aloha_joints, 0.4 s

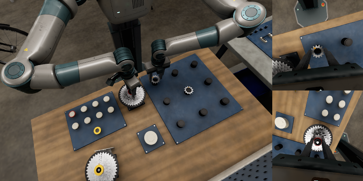R joints 83 37 -94 125 -100 86 164, 478 -134 138, 2 1 -100, -97 -25 -2, 39. L joints 84 20 -110 124 -108 75 -73, 415 37 57, 0 0 -100, 1 100 0, 58. Torso joints 812. Base. Camera 797 -178 799, -42 9 -90, 33 94 -6
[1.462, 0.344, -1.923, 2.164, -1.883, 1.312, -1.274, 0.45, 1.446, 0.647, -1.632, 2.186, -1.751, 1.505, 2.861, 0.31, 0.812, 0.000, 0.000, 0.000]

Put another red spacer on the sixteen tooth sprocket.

[1.462, 0.344, -1.923, 2.165, -1.883, 1.312, -1.274, 0.37, 1.445, 0.642, -1.635, 2.175, -1.743, 1.511, 2.857, 0.23, 0.812, 0.000, 0.000, 0.000]
